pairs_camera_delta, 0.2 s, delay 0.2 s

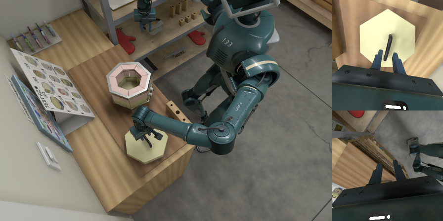R -112 -452 1220, -2 46 89, 100 -6 5, 32. L -96 116 1003, -1 46 89, -79 54 -29, 28. Base. Camera 1872, 2 -46 -89

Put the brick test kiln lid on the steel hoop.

R: position x=+0 y=+0 z=+0 rotation rx=+0.0 ry=+0.0 rz=+0.0 | L: position x=+0 y=+7 z=+15 rotation rx=+0.0 ry=+0.2 rz=+0.4 | base forward=+0 left=+0 turn_left=+0.0
